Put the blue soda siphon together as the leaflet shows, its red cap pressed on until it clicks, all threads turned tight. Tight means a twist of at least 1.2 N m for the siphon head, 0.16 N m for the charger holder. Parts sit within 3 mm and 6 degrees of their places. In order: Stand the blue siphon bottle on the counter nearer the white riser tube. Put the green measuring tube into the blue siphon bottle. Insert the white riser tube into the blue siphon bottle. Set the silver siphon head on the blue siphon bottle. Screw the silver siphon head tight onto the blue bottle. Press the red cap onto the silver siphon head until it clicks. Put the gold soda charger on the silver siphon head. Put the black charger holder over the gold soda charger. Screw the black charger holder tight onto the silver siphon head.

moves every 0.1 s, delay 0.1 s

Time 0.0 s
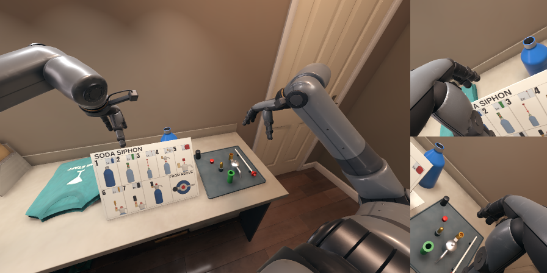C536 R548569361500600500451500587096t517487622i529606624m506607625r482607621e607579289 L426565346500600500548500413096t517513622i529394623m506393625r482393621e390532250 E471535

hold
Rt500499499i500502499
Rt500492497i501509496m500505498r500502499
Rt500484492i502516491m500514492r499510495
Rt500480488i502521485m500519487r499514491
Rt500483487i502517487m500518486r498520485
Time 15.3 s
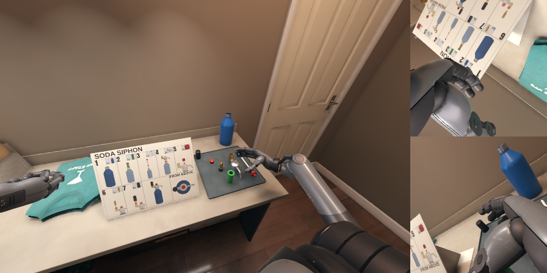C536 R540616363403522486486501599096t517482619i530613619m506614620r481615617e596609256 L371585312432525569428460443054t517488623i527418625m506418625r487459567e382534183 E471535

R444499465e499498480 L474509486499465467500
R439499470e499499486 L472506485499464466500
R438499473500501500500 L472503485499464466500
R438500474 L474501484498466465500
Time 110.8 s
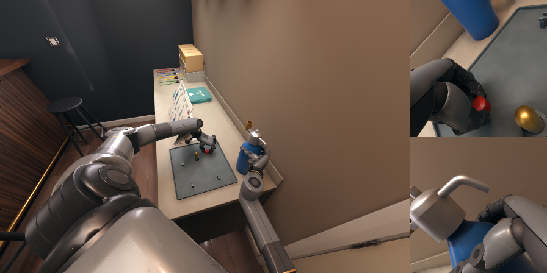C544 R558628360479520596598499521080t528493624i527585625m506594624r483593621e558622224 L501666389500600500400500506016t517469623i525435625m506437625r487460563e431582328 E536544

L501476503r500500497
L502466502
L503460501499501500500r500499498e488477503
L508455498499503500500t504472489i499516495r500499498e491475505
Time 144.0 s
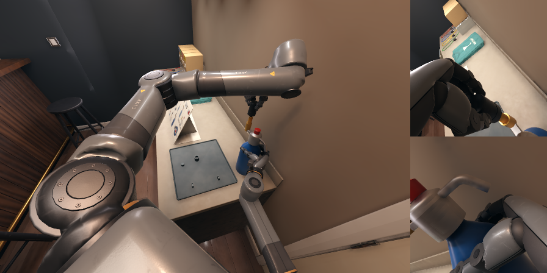C544 R558628360478520595597499522080t528493624i527585625m506594625r483593621e558622224 L549573374500600501528501404025t516474623i525432625m506433624r486458557e467544342 E536544

L502518501e495497500
L501521503e498500500
L501520503
L501516503
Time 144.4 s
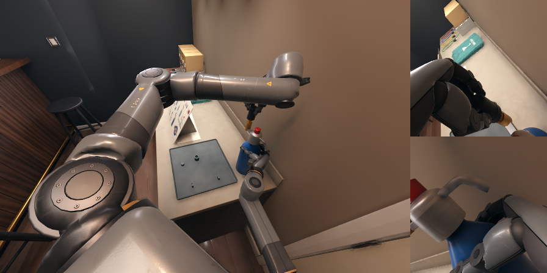C544 R558627360478520595597499522080t528493624i527585625m506594625r483593621e558622224 L550579373501600503528503404025t516474623i525432625m506433624r486458557e466542342 E536544

L501510503
hold
hold
Lt503482495
hold
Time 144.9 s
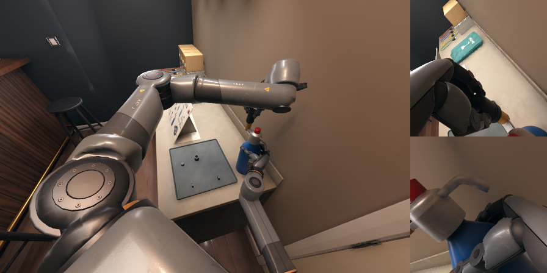C544 R558627360478520595597499522080t528493624i527585625m506594625r483593621e558622224 L549582373501600503528503404025t516474623i525432625m506433624r486458557e465544342 E536544

L502503504
L502505504499500500500
L501507504
L501508504
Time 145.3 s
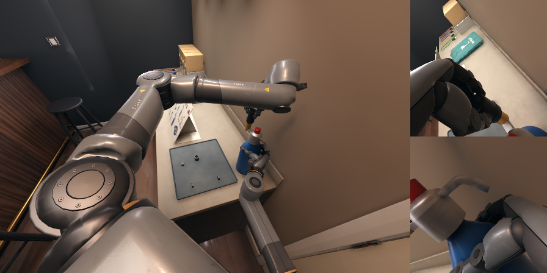C544 R558627360478520595597499522080t528493624i527585625m506594625r483593621e558622224 L550582373501600503528503404025t517474623i525432625m506433624r486458557e466544342 E536544

L501508504
L502508503
L502508503
L501507503
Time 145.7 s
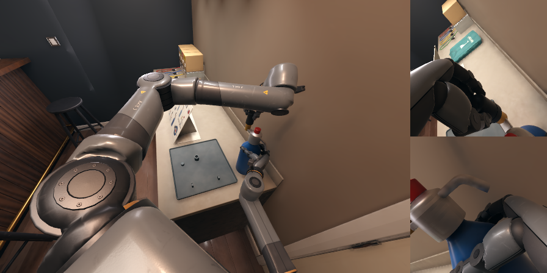C544 R558627360478520595597499522080t528493624i527585625m506594625r483593621e558622224 L550585373501600503528502404025t517474623i525432625m506433624r486458557e466545342 E536544

L501502503
hold
hold
hold
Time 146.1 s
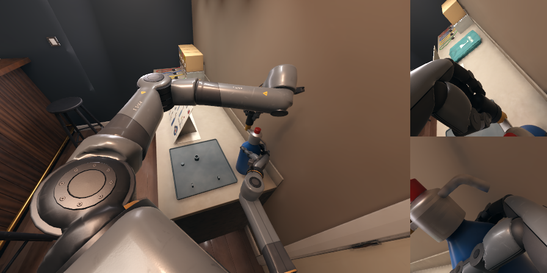C544 R558627360478520595597499522080t528493624i527585625m506594625r483593621e558622224 L549585373501600503528502404025t517473623i525431625m506433625r486458557e465545342 E536544

hold
hold
L502503503500509500500t501485496i499509498m500508497
L502503503499519500500t500494499i500504499m500503499
L501503504499531500500t500499500i500501500m500501500
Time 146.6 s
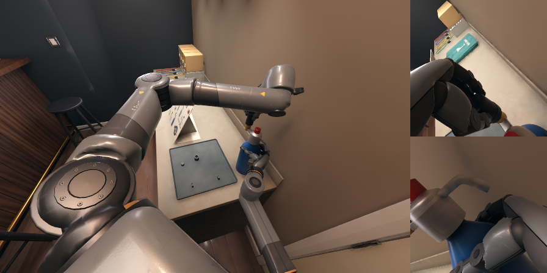C544 R558627360478520595597499522080t528493624i527585625m506594625r483593621e558622224 L549585373501600503519502402025t517473623i525431625m506433625r486458557e464545342 E536544

L501504504499540500500i500501500m500501500
L502504504499547501500t500499500i500501500m500501500e461497496
L502504504499550501500e464494494
L502503504499552500500
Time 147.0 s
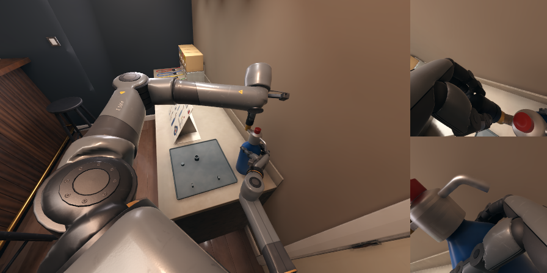C544 R558627360478520595597499522080t528493624i527585625m506594625r483593621e558622224 L550586373500600501458501409027t517475624i526431625m506433625r486458557e450545341 E536544

L502502504499552500500t500497500
L502502504499549500500t500497499
L503502504499548500500t500496499m500502500
L503503503500548500500
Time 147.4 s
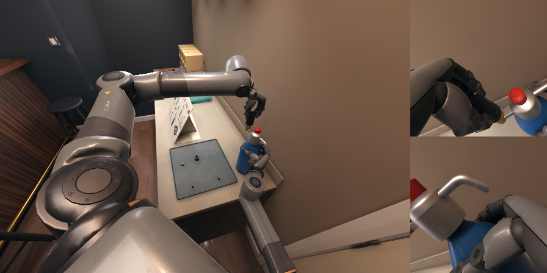C544 R558627360478520595597499522080t528493624i527585625m506594625r483593621e558622224 L550586374500600500407500464027t518475624i526431625m506433625r486458557e442543339 E536544

L503503502500548500500t500495499m500502499
L503502502500549501500m500502499
L502502502499551501500t500494499
L502502502499550500500t499493499e550503504
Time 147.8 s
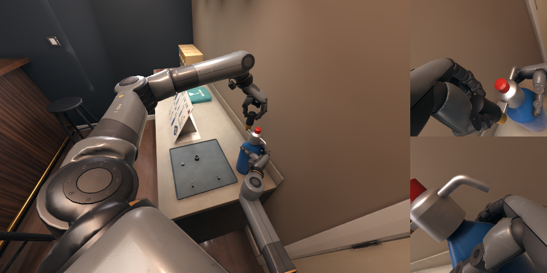C544 R558627360478520596598499522080t528493624i527585625m506594625r483593621e558622224 L550586373500600500410500544027t518476624i525432625m506433625r486458557e456549342 E536544

L502502502499547500500t499494498i500499500m500501499
L502502501500540501500t499500499i501494500m500494499
L502502501500529502500t498503499i501492500m500491499r500501505
L502502501500512502500t498503500i501495500m500490500r500502506
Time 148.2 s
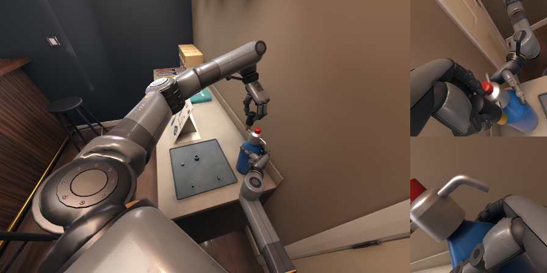C544 R558627360478520596598499522080t528493624i527585625m506594625r483593621e558622224 L550586373501600500446501584031t518477623i526429625m506431624r486458557e471548341 E536544

L501502502500493502500t498503500m500495501r500502507
L500502504500477501500m500499501r500501505
L501502504500464501500r500500504e457500504
L501502504500455501500t500501500m500501500e448496501
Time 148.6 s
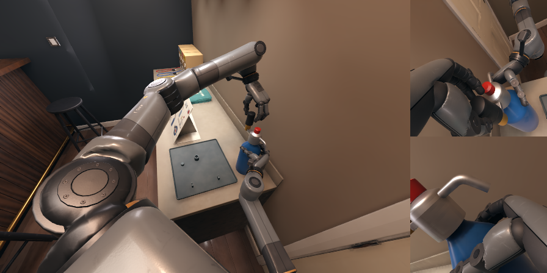C544 R558627360478520595597499522080t528493624i527585625m506594625r483593621e558622224 L550586373500600500432500573040t516481623i526425625m506424625r487460564e470549342 E536544

L501502503500451500500t501501500e450494499
L501503503500450500500r500500501
L501503503500450500500
L502502504500452500500
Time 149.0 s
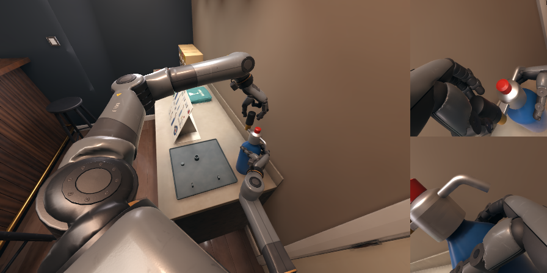C544 R558627360478520595597499522080t528493624i527585625m506594625r483593621e558622224 L550586373499600500400499509040t517481623i526425625m506424625r487460566e449546341 E536544

L502502504500453500500
L502502504500453500500
L502503504500450500500
L502503504501449500500e517499504
